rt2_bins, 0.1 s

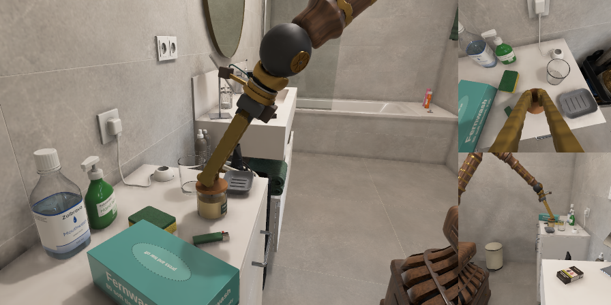R 923 349 72, 50 -3 -87, -6 -100 0, 15. Camera 720 930 367, 24 -90 -37, -97 -26 0

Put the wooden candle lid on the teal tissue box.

0 128 128 134 128 128 128 255
